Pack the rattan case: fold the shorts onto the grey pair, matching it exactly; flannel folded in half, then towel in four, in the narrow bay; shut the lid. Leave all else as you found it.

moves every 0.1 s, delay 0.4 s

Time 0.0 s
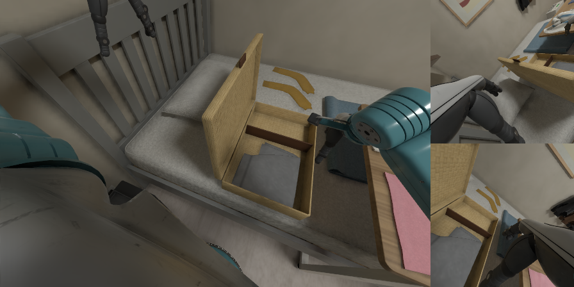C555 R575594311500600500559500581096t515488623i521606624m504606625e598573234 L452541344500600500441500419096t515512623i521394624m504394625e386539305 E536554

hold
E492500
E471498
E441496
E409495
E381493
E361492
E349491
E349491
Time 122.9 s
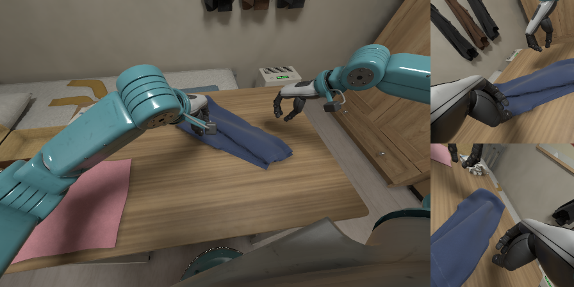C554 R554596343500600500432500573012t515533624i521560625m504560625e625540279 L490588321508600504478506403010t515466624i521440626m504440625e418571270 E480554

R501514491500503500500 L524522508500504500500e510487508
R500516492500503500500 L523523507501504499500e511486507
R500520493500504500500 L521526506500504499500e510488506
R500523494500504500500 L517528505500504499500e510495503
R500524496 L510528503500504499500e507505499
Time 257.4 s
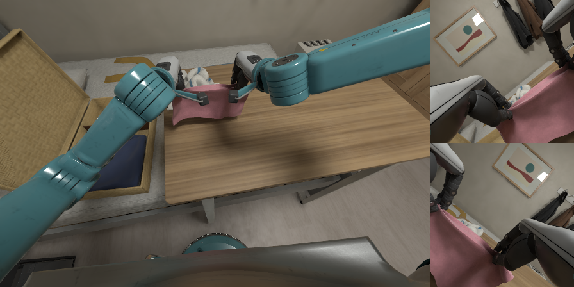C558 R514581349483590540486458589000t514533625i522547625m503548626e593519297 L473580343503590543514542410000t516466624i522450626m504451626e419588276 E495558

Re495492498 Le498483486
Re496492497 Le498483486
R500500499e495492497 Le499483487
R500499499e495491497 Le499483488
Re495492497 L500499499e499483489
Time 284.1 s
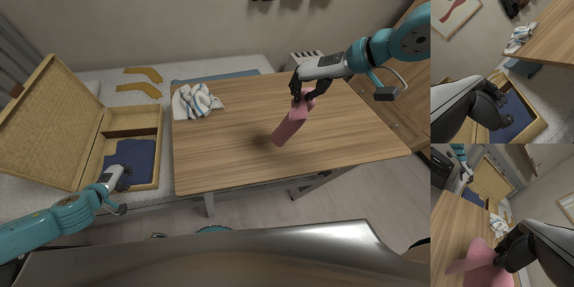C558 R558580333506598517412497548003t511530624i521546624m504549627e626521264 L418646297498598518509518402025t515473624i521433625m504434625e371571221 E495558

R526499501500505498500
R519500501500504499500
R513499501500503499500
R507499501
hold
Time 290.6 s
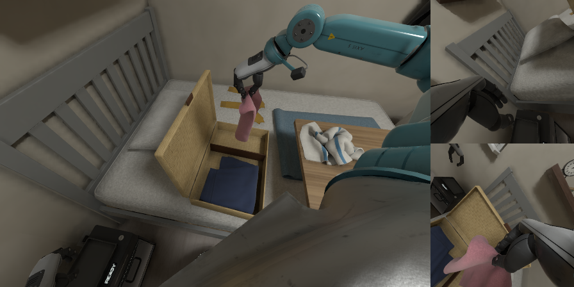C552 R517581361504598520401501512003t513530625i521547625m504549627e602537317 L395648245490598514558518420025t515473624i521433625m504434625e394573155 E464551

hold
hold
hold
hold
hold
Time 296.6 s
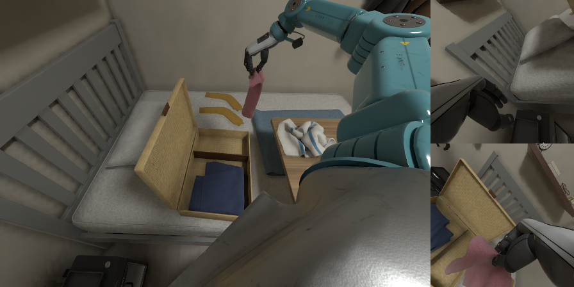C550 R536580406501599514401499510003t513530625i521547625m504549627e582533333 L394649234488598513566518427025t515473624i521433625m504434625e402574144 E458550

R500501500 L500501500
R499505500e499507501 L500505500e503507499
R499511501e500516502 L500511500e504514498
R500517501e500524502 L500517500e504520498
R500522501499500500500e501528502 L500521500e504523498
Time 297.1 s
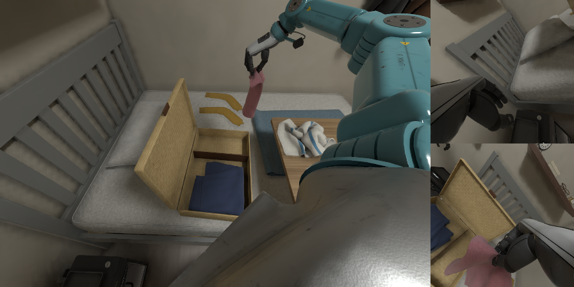C550 R537580406501599514401499510003t513530625i521547625m504549627e582533333 L394649234488598513566518427025t515473624i521433625m504434625e402574144 E458550

R500526500e502529502 L500525500e505527498
R499528500e502530502 L500528500e506529499
R500525500e502529501 L500525500e504526499
R500522500e502526501 L500522500499500500500e502523499
R500521500e502525501 L500521500e501522500
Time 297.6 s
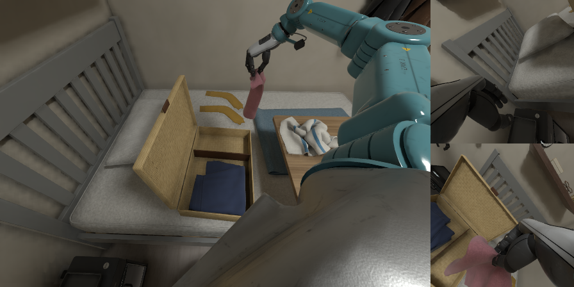C550 R538581405501599514401499510003t513530625i521547625m504549627e583536332 L396649232488598513566517427025t515473624i521433625m504434625e405576142 E458550

R499522500e501525501 L500522500e502522500
R500522500e501524501 L501521500e502521499
R500520500e501523501 L501520500e501520499
R500520500e501524501 L500521500e502521499
R500520500e501523501 L499520500e502520499
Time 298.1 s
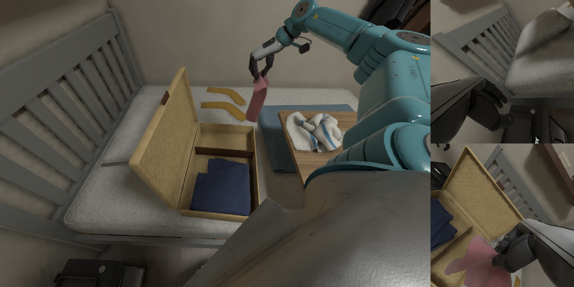C550 R541582402501599513401499510003t513530625i521547625m504549627e588539330 L399651228489599512566517427025t515473624i521433625m504434625e410577138 E458550

R501519500e501522501 L500519500e502519499
R500518500e501521501 L500518500e502519499
R500520500e501522501 L500519500e502520499
R500521500e501523501 L500522500e504522499
R500522499e501523501 L500522500e505523499
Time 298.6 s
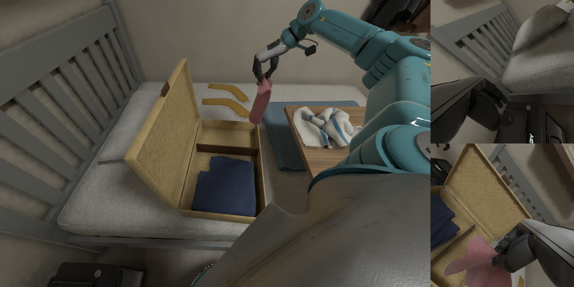C550 R544582398501599513401500510003t513530625i521547625m504549627e592540326 L402651224489599512566517427025t515473624i521433625m504434625e415577134 E458550

R500522499e501523500 L500522500e507523499
R500520500e501522501 L500521500e508523498
R500519500e501521500 L500520500e510523498
R500517500e501519500 L500517500501500500500e512522497
R501512499e501516500 L500513501e512520497
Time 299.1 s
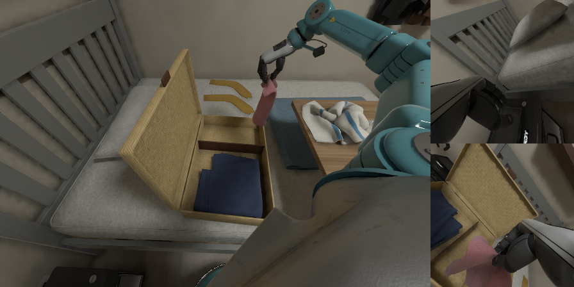C550 R548581394501599513401500510003t513530625i521547625m504549627e597540322 L406650220489599512566517427025t515473624i521433625m504434625e420577129 E458550

R501507499500499500500e501509499 L499508501e515516496
L499503500e514510497
Le508504499
R500500500
R500501500500500500500 L500501500500500501500
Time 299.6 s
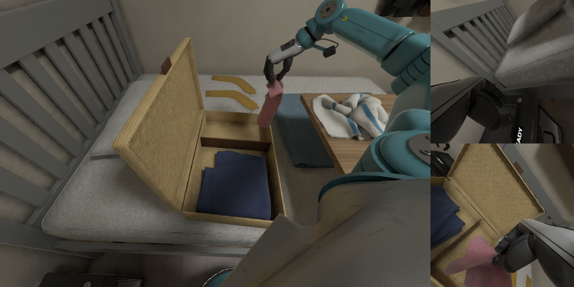C550 R553579389501599513401499510003t513530625i521547625m504549627e601539318 L410648216489599513566517427025t515473624i521433625m504434625e429576123 E458550

hold
hold
hold
hold
L500500500
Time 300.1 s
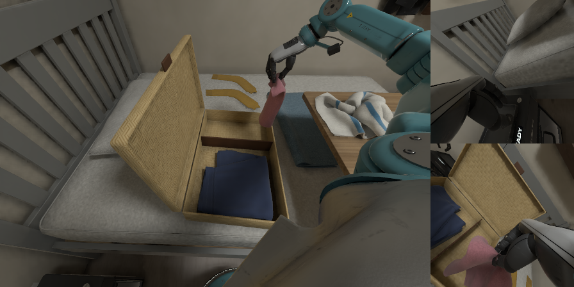C550 R553578388501599514400499509003t513530625i521547625m504549627e602538317 L411647215488598513566518427025t515473624i521433625m504434625e434577122 E458550

hold
hold
hold
hold
hold
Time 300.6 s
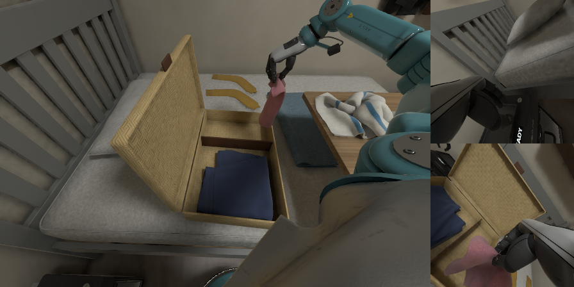C550 R553578388501599514400499510003t513530625i521547625m504549627e602538317 L411647215488598513566518427025t515473624i521433625m504434625e434577122 E458550

R500503500
R500506500
R501510500
R502513500
R502516500
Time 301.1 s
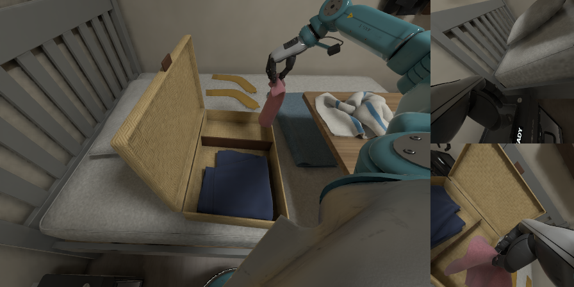C550 R553578388501599514400499510003t513530625i521547625m504549627e602538317 L411647215488598513566518427025t515473624i521433625m504434625e434577122 E458550

R501518500
R500519500
R501519500501500500500
R500519500
R500519500
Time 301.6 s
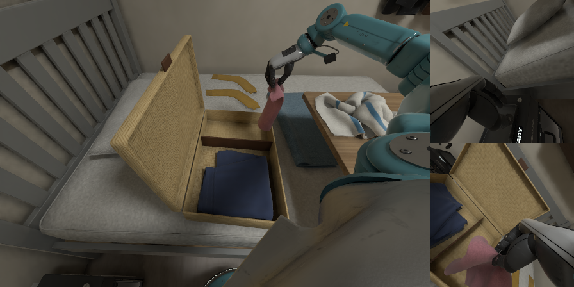C550 R554584388500599514400499510003t513530625i521547625m504549627e602538316 L411647215488598513566518427025t515473624i521433625m504434625e434577122 E458550

R498518500
R497518501
R495518501
R493517502
R491515502
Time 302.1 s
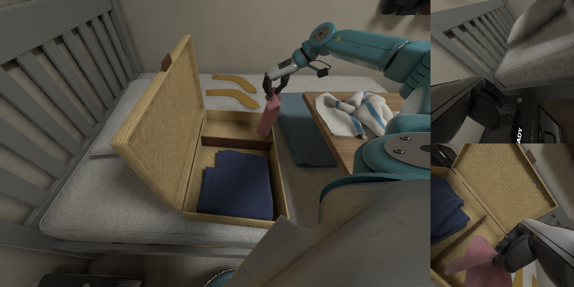C550 R554594388501599515400499510003t513530625i521547625m504549627e603539316 L411647215488598513566518427025t515473624i521433625m504434625e434577122 E458550

R488513502
R485511502
R484509502
R483508502
R483509503
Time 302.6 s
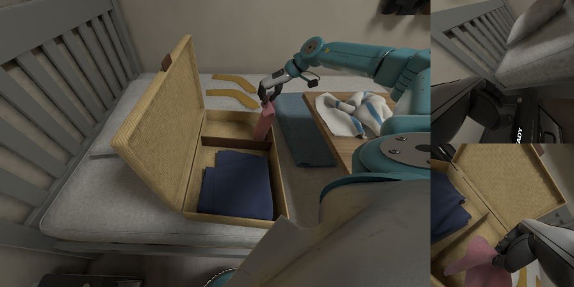C550 R550603389500599515400499510003t513530625i521547625m504549627e601541318 L411647215488598513566518427025t515473624i521433625m504434625e434577122 E458550

R484510503
R485511502
R486511502
R486512502
R486512502
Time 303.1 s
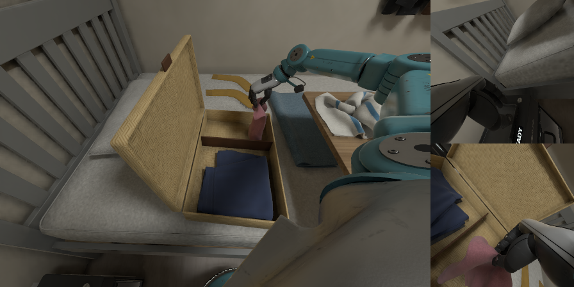C550 R542608390501599514400499510003t513530625i521547625m504549627e597544322 L411647215488598513566518427025t515473624i521433625m504434625e434577122 E458550

R486513502
R486513502
R486513502
R487513502
R488514502
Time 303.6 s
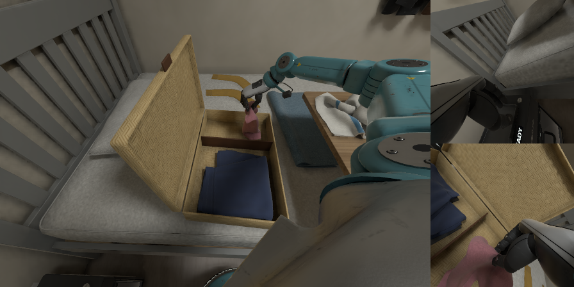C550 R535614391501599514400499510003t513530625i521547625m504549627e592548325 L411647215488598513566518427025t515473624i521433625m504434625e434577122 E458550

R488514502
R488514501
R487514501
R488514502
R488514502
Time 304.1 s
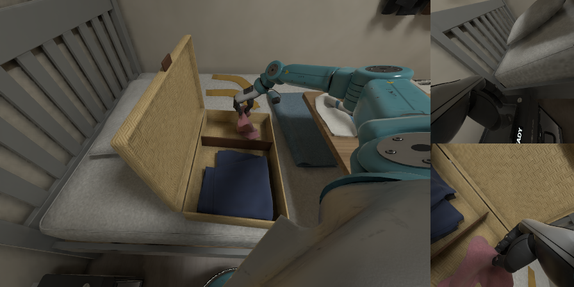C550 R528621392501599514400499510003t513530625i521547625m504549627e587552328 L411647215488598513566518427025t515473624i521433625m504434625e434577122 E458550

R489514502
R489515502
R489515501
R490514501
R492512501
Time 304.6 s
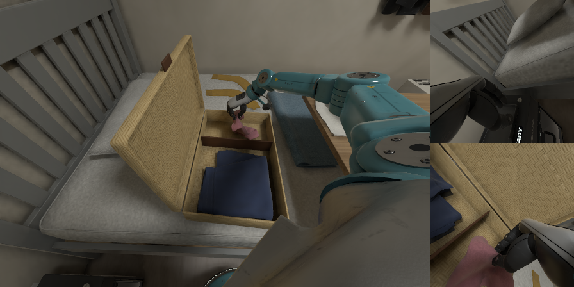C550 R521628393500599514400499510003t513530625i521547625m504549627e581557330 L411647215488598513566518427025t515473624i521433625m504434625e434577122 E458550

R494509501
R496506501
hold
R499501500
hold
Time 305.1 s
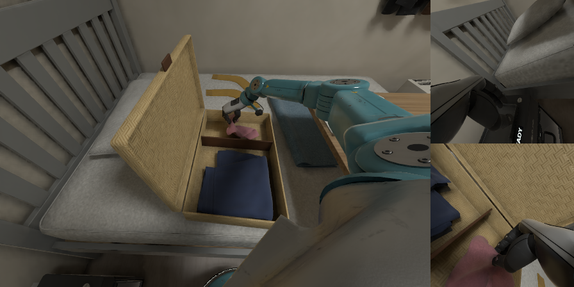C550 R516635394501599514400499510003t513530625i521547625m504549627e575562331 L411647215488598513566518427025t515473624i521433625m504434625e434577122 E458550

hold
R502497500
R504493500
R507488500500500499500
R509484499
R512481499499500499500
R513480499499500499500
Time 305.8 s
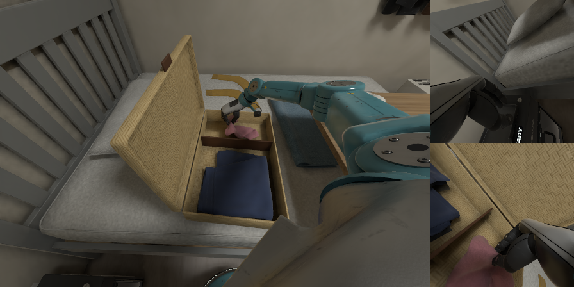C550 R516636394501599515400499510003t513530625i521547625m504549627e574562331 L411647215488598513566518427025t515473624i521433625m504434625e434577122 E458550

R513479499
R514479499500500499500
R514479499499500498500
R514479499
R514479499500500499500
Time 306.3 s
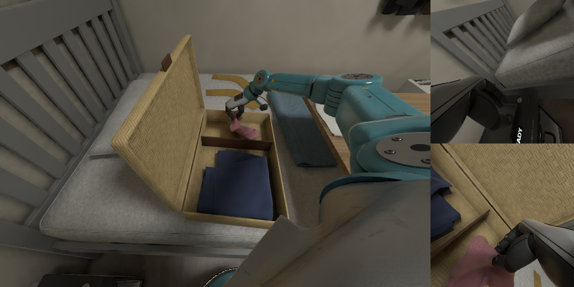C550 R521628394502599514400501510003t513530625i521547625m504549627e580557331 L411647215488598513566518427025t515473624i521433625m504434625e434577122 E458550

R515480498500500498500
R515480498
R516480499499500498500
R515480499499500497500
R515480498500500497500
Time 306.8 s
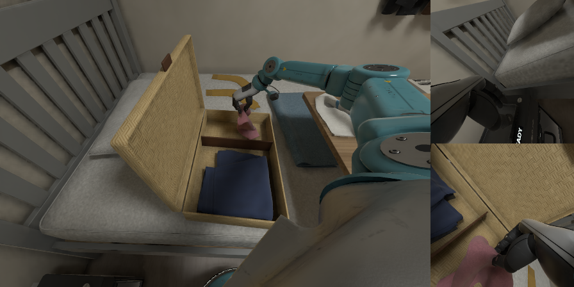C550 R528617393504599514401503510003t513530625i521547625m504549627e586552328 L411647215488598513566518427025t515473624i521433625m504434625e434577122 E458550

R515481498500500497500
R516481498499500497500
R516481499499500497500
R516481498500500497500
R517481498500500497500
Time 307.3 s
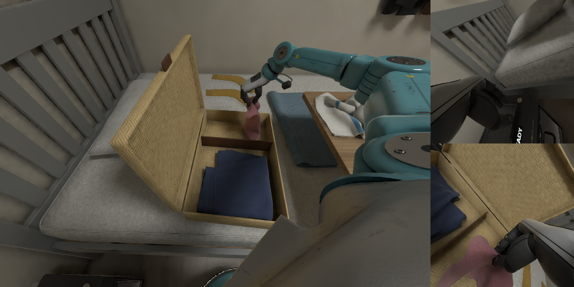C550 R536607392509599513401507510003t513530625i521547625m504549627e591547326 L411647215488598513566518427025t515473624i521433625m504434625e434577122 E458550

R517481498500500497500
R517482499500500496500
R517483498500499496500
R518484498499499497500
R519484498499500497500
